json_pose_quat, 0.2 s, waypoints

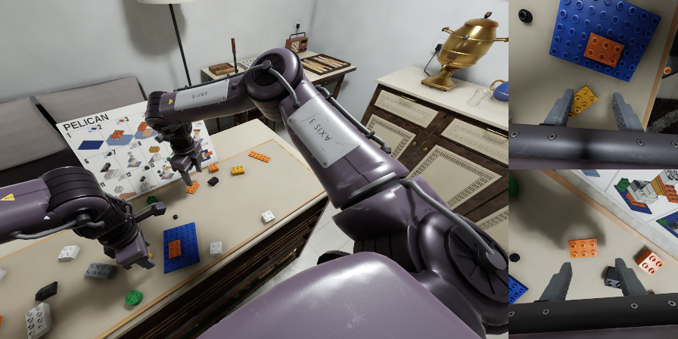R 608 -114 73, 0 0 -100, 62 -78 0, 59. L 428 94 58, 0 0 -100, -100 1 0, 53. Base. Camera 123 -46 580, 56 -38 -73, -56 -83 0
{"right": {"position": [0.608, -0.114, 0.073], "rotation": [0.000, -0.944, -0.329, 0.001], "gripper": 0.059}, "left": {"position": [0.428, 0.094, 0.058], "rotation": [0.000, -0.703, 0.711, -0.001], "gripper": 0.053}, "base": [0.000, 0.000, 0.000]}

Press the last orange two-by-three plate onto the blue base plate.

{"right": {"position": [0.608, -0.094, 0.059], "rotation": [0.001, -0.945, -0.328, 0.001]}, "left": {"position": [0.438, 0.157, 0.061], "rotation": [0.000, -0.786, 0.618, -0.001]}, "base": [-0.001, 0.001, 0.001]}
